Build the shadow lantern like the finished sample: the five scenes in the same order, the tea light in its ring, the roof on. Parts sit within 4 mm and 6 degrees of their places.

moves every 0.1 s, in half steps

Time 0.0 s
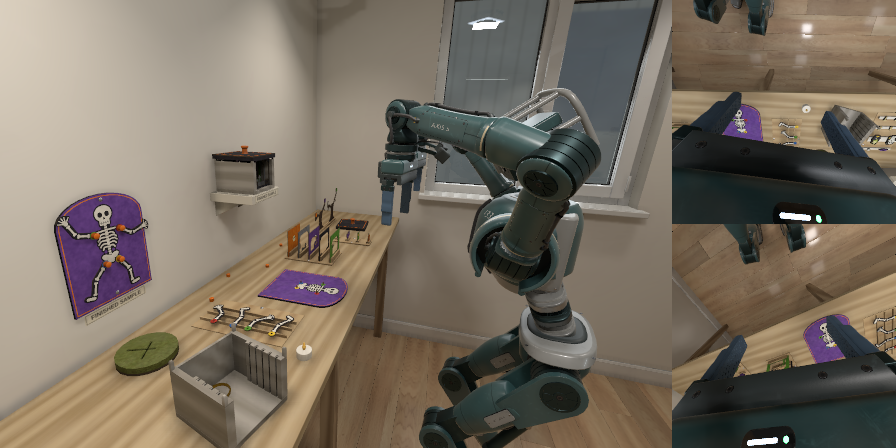C517 R559552505500600500451500413110e614512554 L533551430500600500451500413110e580514374

hold
R500496500 L500496500
R500486500e500486500 L500486500e500486500
R500470500e500468500 L500470500e500470500
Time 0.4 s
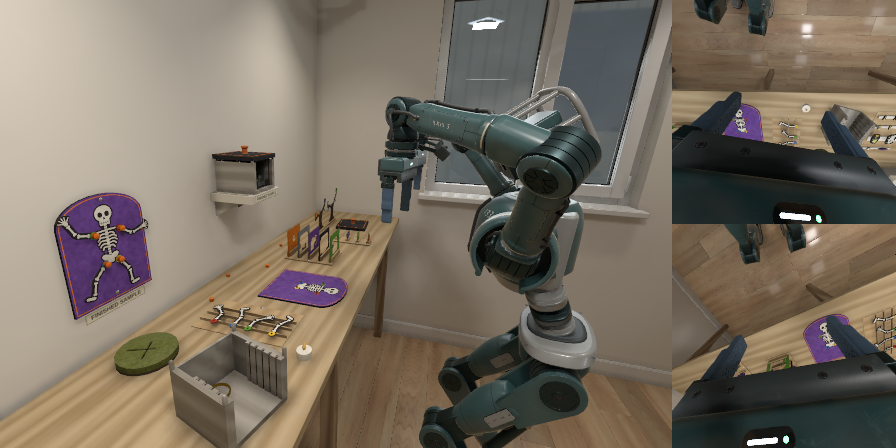C517 R559550505500600500451500413110e614511554 L533549430500600500451500413110e580513374

R500456500e500458500 L500458500e500458500
R500448500e500456497 L500448500e500454503
R500448500e500456497 L500448500e500454503
R500454500e500456500 L500454500e501456501
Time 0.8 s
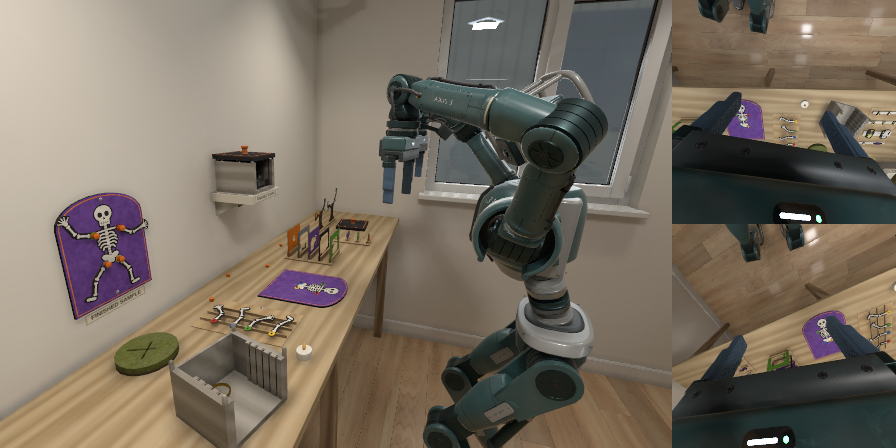C517 R559539505500600500451500413110e614501553 L533538430500600500451500413110e580504375

R500460500e500458500 L500460500e500458500
R500462500e500458500 L500460500e500458500
R500458500e500458500 L500458500e500458500
R500458500e500458500 L500458500e500458500
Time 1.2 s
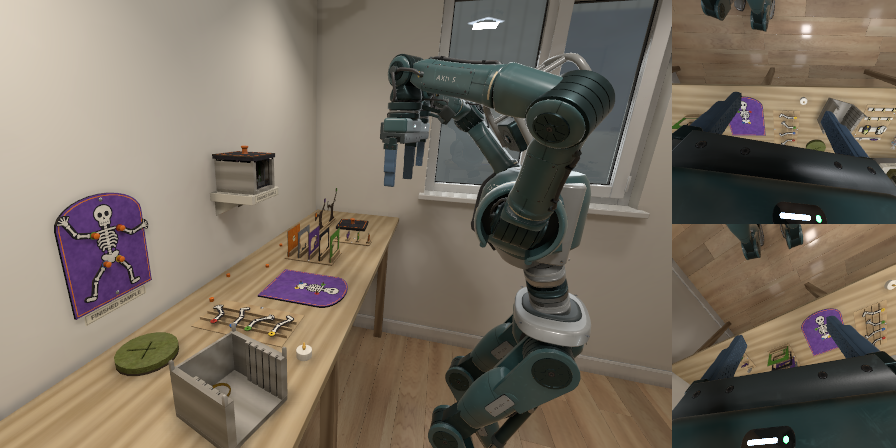C517 R559530505500600500451500413110e614492553 L533529430500600500451500413110e581495375

R500460500e500458500 L500460500e500460500
R500462500e500460500 L500462500e500460500
R500460500e500460500 L500462500e500460500
R500466500e500460503 L500466500e500462497
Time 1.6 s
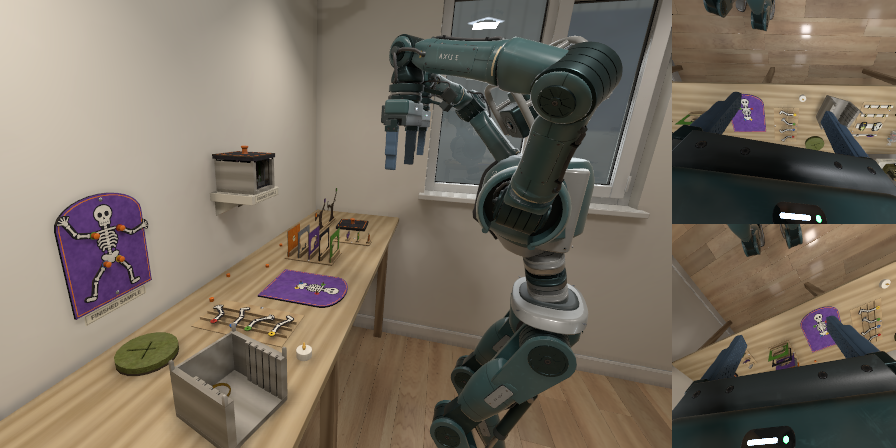C517 R559522505500600500451500413110e614484553 L533521430500600500451500413110e581486375

R500480500e499470504 L500478500e498470496
hold
hold
hold
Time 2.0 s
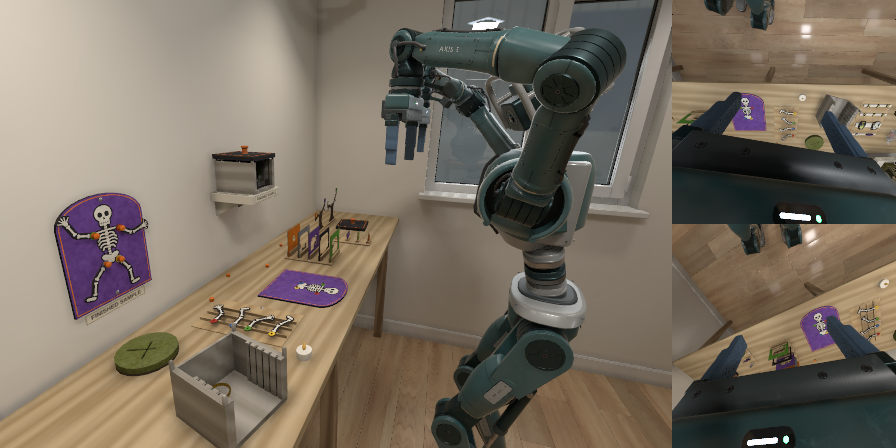C517 R559521505500600500451500413110e614480554 L533520430500600500451500413110e580482374

hold
hold
L500500500
R501500496497500500500
R502500491493502499500
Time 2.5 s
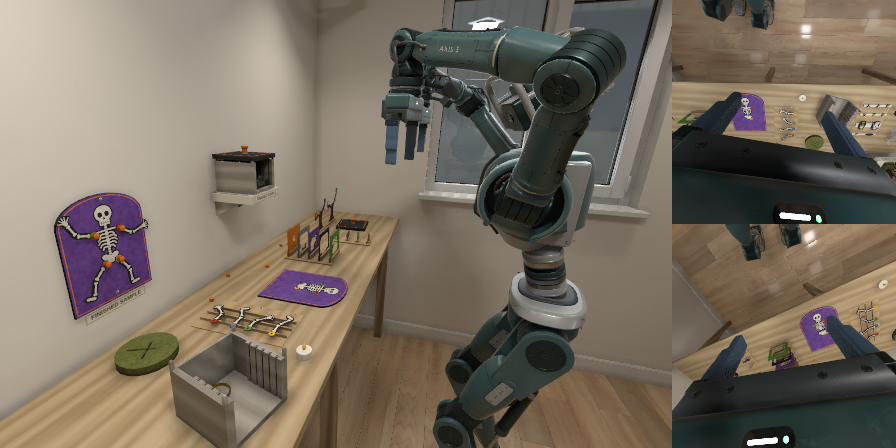C517 R559520504500600498451498413110e614480554 L533520430500600500451500413110e580482374

R504502484486504498500
R505502477477508495500e501506514
R507502469470510494500e502508518
R508498461466512493500e502512524
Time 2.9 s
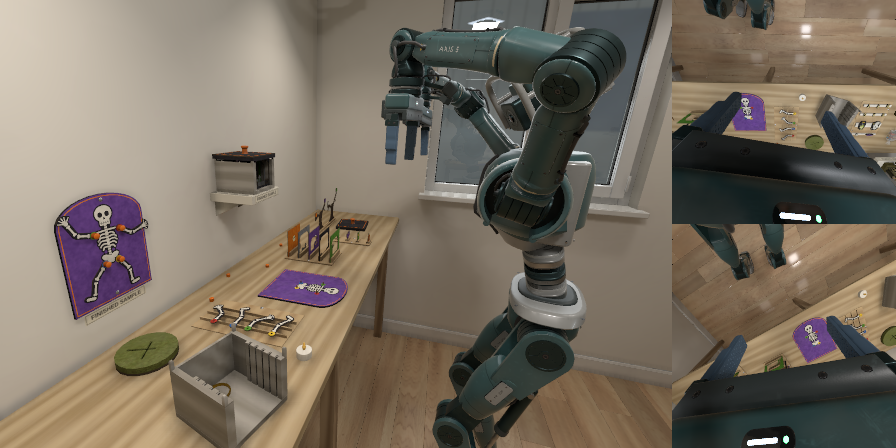C517 R560521499503598481446485417110e614482557 L533520430500600500451500413110e580482374

R511492456460514490500e501516528
R511484453454518488500e504518531
R511476450448522485500e506522535
R509462449443526480500e506526538
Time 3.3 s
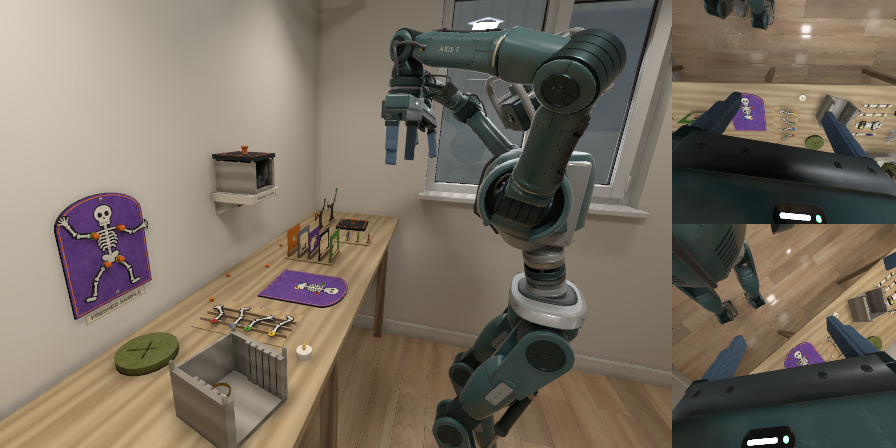C517 R563517489506585448433465435110e615485563 L533520430500600500451500413110e580482374

R508450450438530473500e506528541
R501436457435534467500e507532545
R496422469432538462500e510536548
R487410482427540455500e515540549
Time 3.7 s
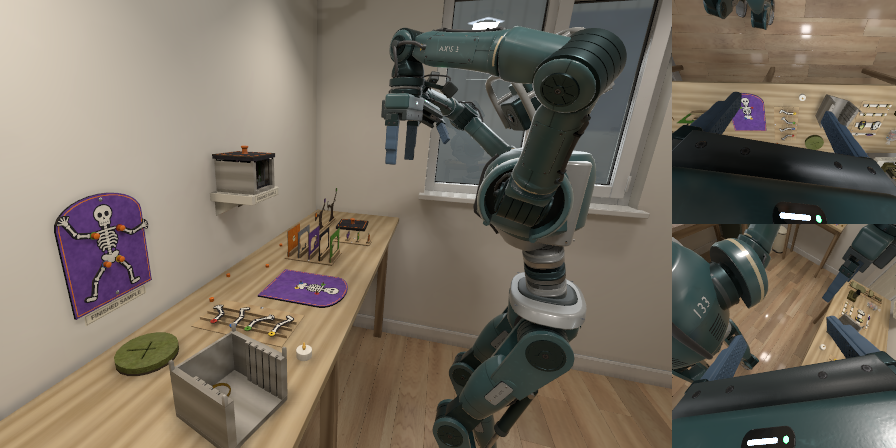C517 R563502481505549413411463473110e617492572 L533520430500600500451500413110e580482374

R477404501426542448500e517542549
R463400523424542441500e519544547
R451404547422542434500e522546547
R438414570421542424500e526550546
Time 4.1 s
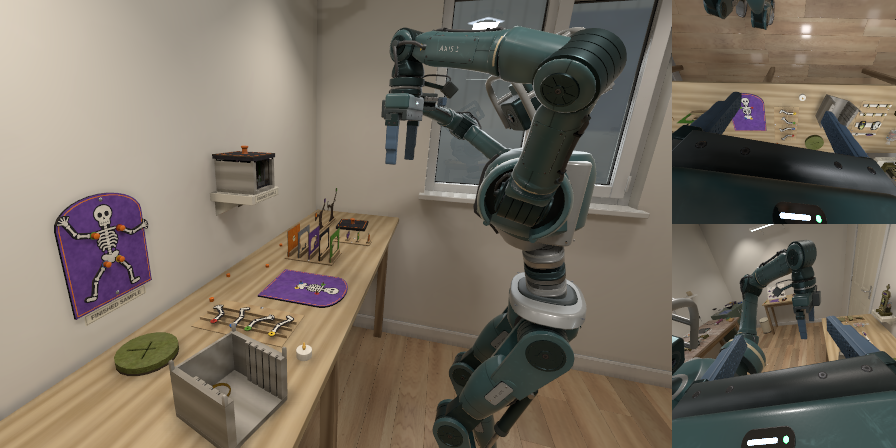C517 R554482487486498401401505514110e621500582 L533520430500600500451500413110e580482374

R427432593419540417500e530550544
R421456615420538413500
R417486631419536408500
R419520640417532404500e538556538
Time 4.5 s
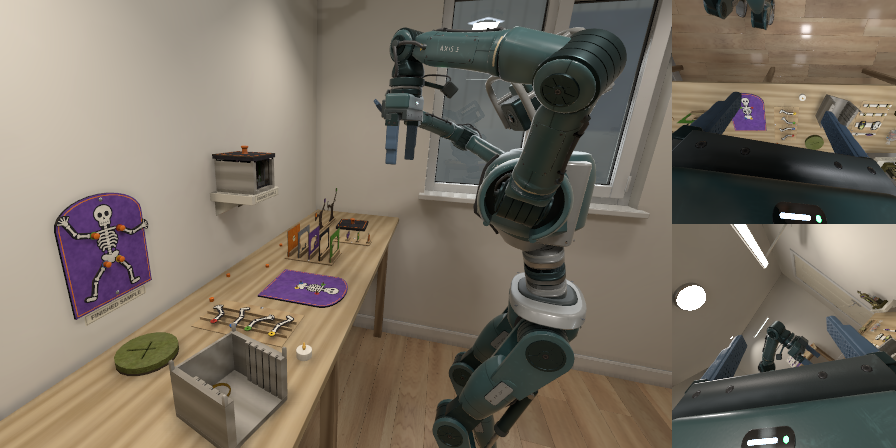C517 R538475512447465423433573513110e628512591 L533520430500600500451500413110e580482374

R426556642418528400500
R440590635418524397500
R460620623420522396500
R480644607420520396500e550548522
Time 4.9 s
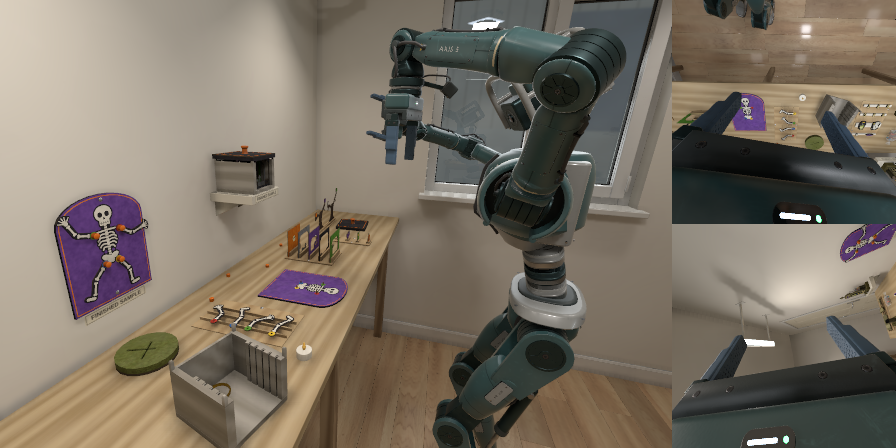C517 R527496539414482452499594466110e638521598 L533520430500600500451500413110e580482374

R506660585422516395500e550552519
R535672562424514394500e554544515
R561672549429512397500e563538512
R585668549440514400500e570534507
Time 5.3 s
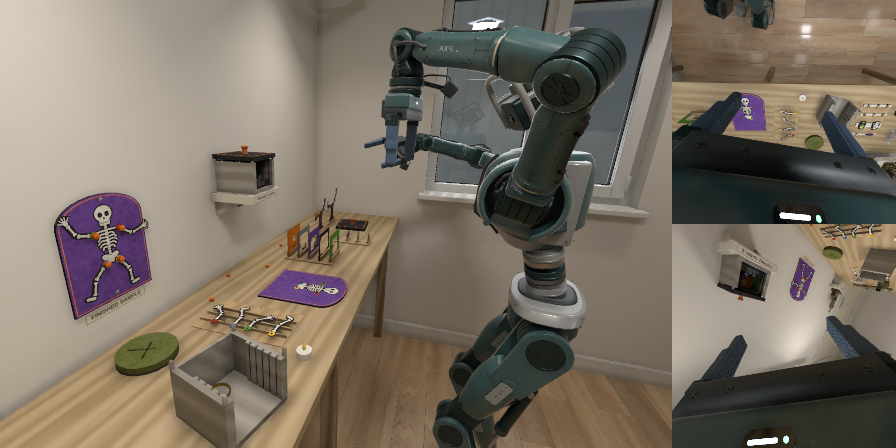C517 R535531552413527459549542424110e650531601 L533520430500600500451500413110e580482374

R602656570460516411500e577532503
R608640616487518428500
R613622673518518448500
R623612715541516459500
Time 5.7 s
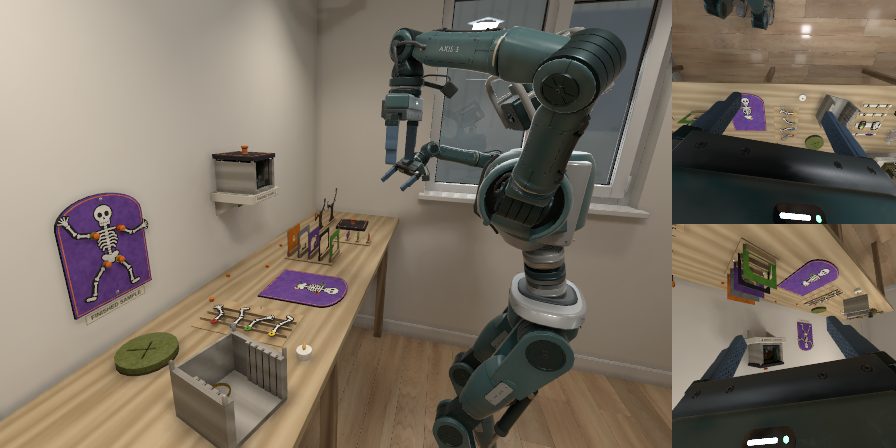C517 R558560580429563469550515415110e669537601 L533520430500600500451500413110e580482374

R640600725549514461500
R662588710548510460500
R681576687541506456500
R693564657534502455500
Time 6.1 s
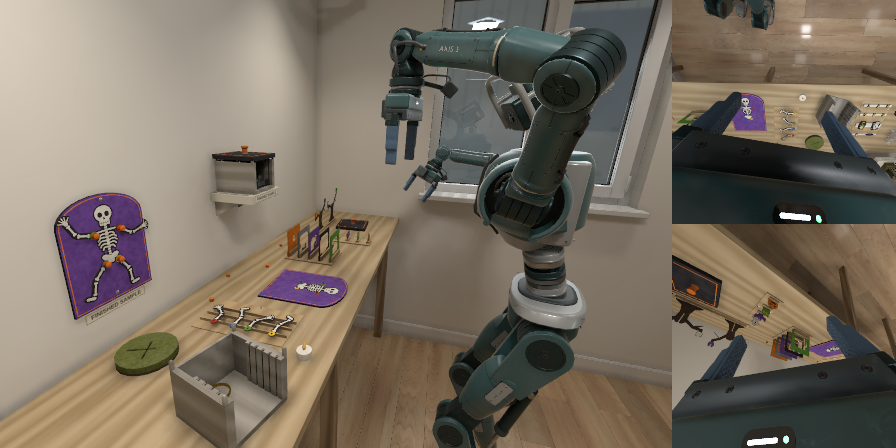C517 R593578621450587495551525418110e687538595 L533520430500600500451500413110e580482374

R696554627525500455500
R695542599515500457500
R687530575510502460500
R675522553504500463500e546500471
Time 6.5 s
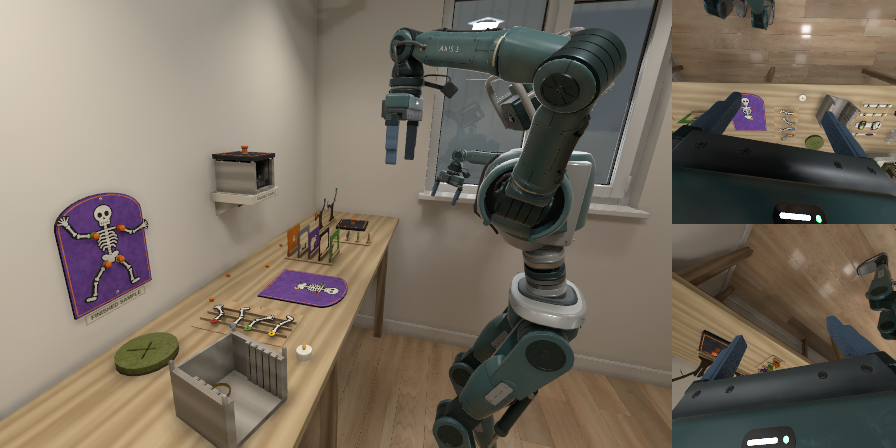C517 R633586639477597504556516419110e700536588 L533520430500600500451500413110e580482374

R657514536502500469500
R637508523498500473500
R615504514496500477500
R589502506498500482500
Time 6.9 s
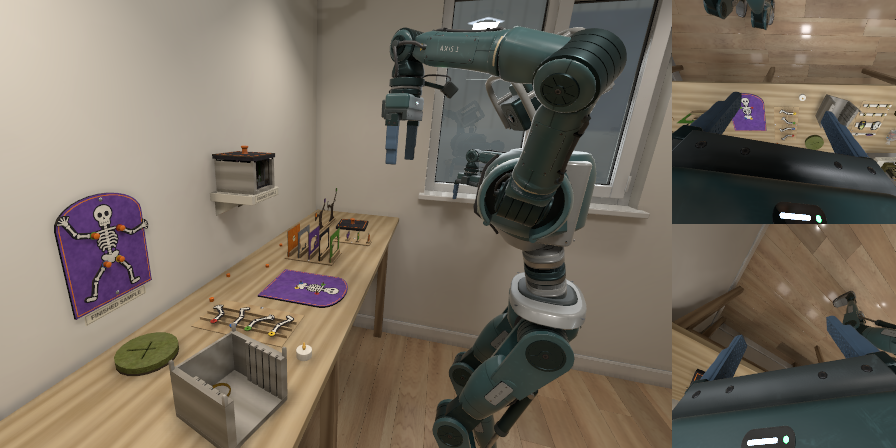C517 R660588643495600501558504419110e707536582 L533520430500600500451500413110e580482374

R567502502498500487500
R541500500497500492500
R521500501
hold
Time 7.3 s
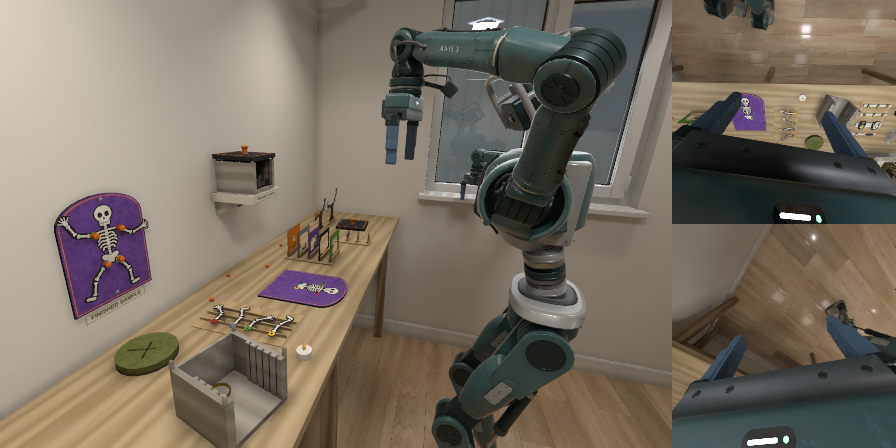C517 R668588643500600500558500419110e709535580 L533520430500600500451500413110e580482374

hold
hold
B501501501
B504504506
B508509513
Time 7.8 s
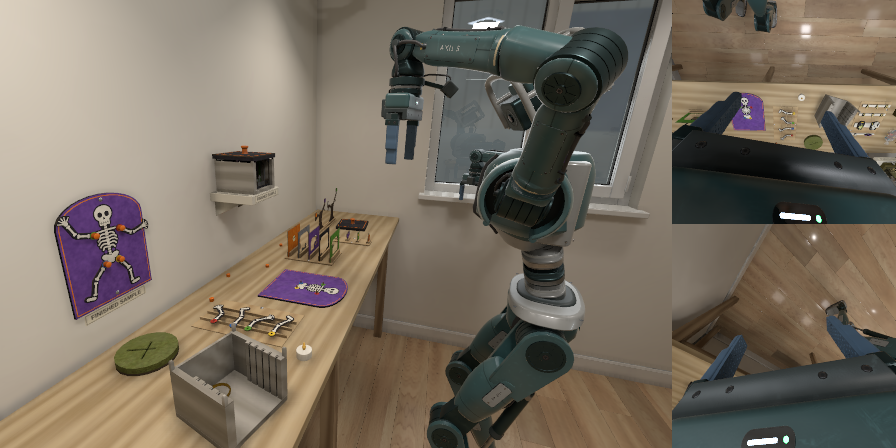C517 R665588643500600500559500419110e708535580 L533519428499600500452499412110e580482373

B512514520
B516519526
B520523531
B523527537
